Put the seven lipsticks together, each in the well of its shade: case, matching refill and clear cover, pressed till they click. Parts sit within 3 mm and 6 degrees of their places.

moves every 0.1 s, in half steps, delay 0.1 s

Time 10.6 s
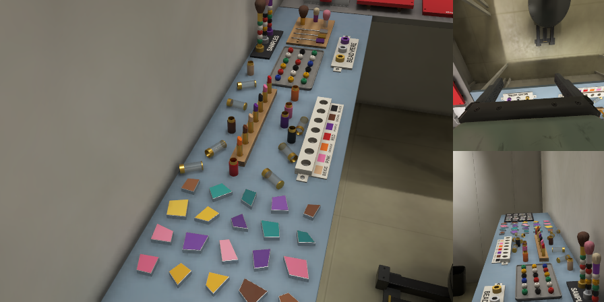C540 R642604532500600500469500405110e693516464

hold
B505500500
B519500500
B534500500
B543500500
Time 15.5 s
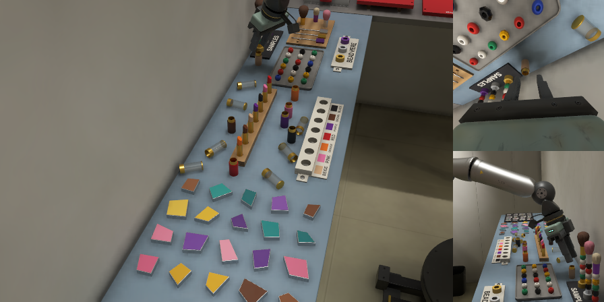C540 R516656561472591530426499433034e606581496

R500508500
hold
hold
hold
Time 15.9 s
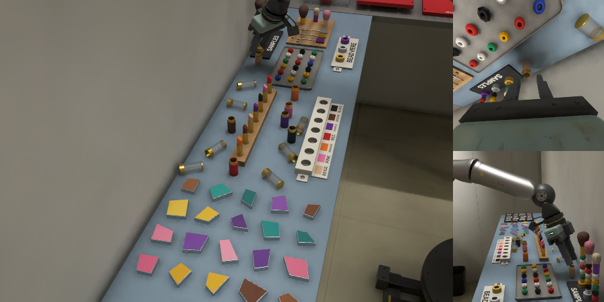C540 R516657561472591530426500433034e606581496

hold
R502504501
R505508505500500498500
R503520503
R500530502
R500530500
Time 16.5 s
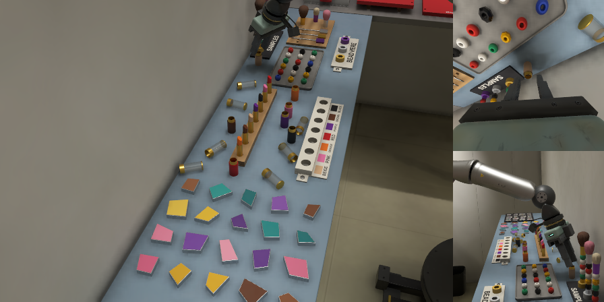C540 R516660561473592530426500433034e605583496

R500520500
R500514500
R500508500
hold
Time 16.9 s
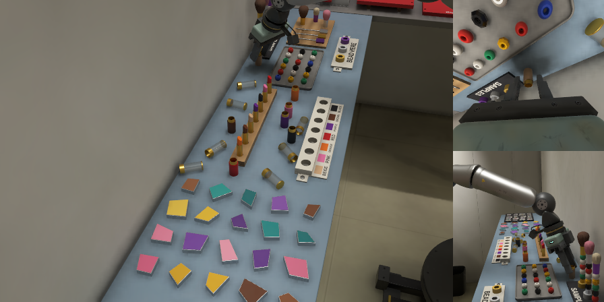C540 R516664561473591530426500433034e605585496

R500500500500500500466
hold
hold
hold
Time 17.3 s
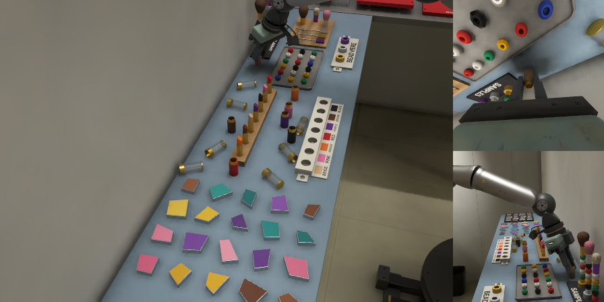C540 R516665561473591530426500433020e605585496

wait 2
R505470495
R510442483500496500500
R525436451500490500500
R540452420500484498500
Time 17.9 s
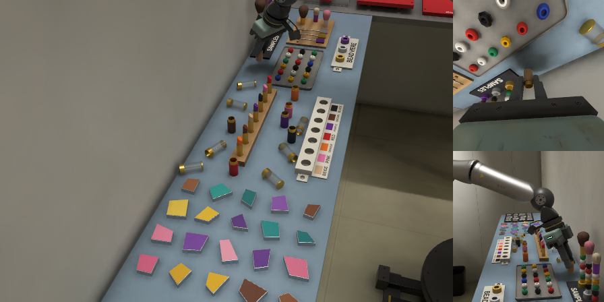C540 R518657558472591529428500431020e608572493

R553462398500478498500
R559476388498476499500
R564490383498476499500
R563496381500474498500
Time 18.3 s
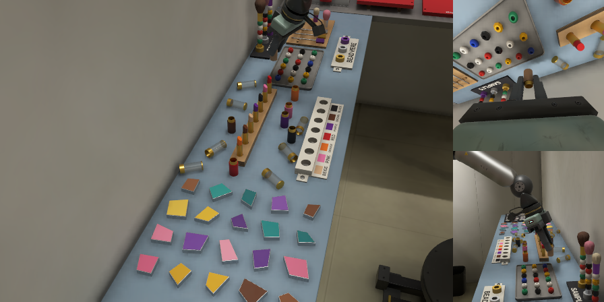C540 R530649536467591524440500420020e619548481

R562502384500474498500
R562508384500476498500
R562514384500476498500
R558520387498476500500
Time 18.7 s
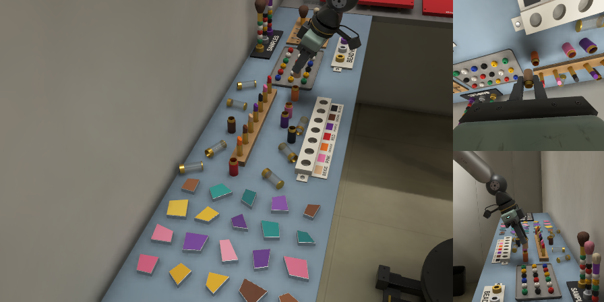C540 R545650506464592517459500409020e629536472

R549528407500480500500
R535534436500486500500
R518530465500492500500
R506522490
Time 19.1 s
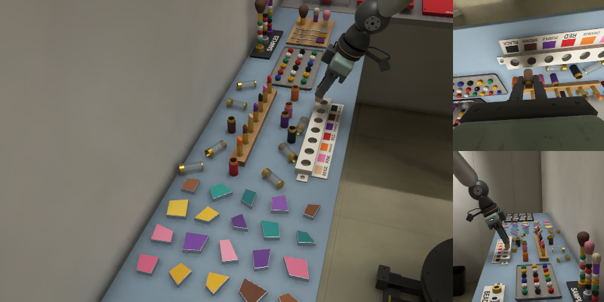C540 R553656491461591513469500405020e631533467

R500512500
hold
R500500500
hold
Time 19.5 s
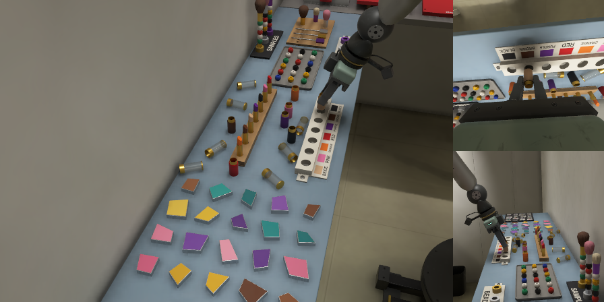C540 R553658491461591513469500405020e630534468

hold
hold
R492492477
R484484451
R474484420
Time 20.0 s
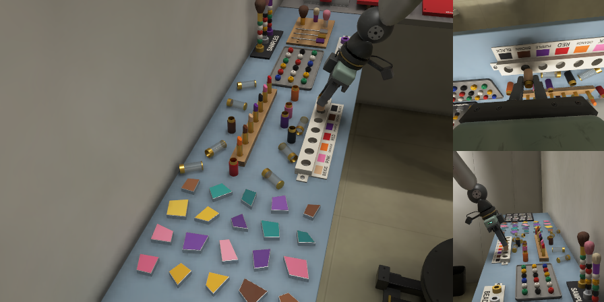C540 R552657486461591513469500405020e630533463

R467490401
R464494389
R464496387
R464498389
